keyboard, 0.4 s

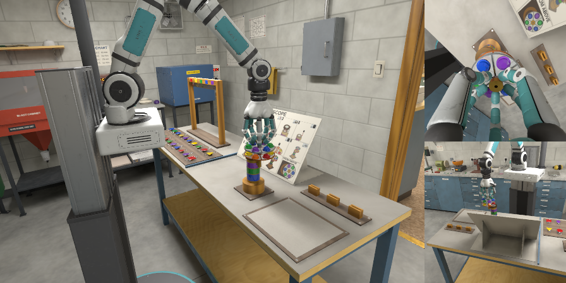R 156 307 899, 0 100 0, 45 0 -89, 32, tips 0 -24 147, 22 -8 146, 15 19 146, -13 20 147, -23 -7 146. Base. Camera 535, -2 32 95, 100 6 0

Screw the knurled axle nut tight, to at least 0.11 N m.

> s1 q45
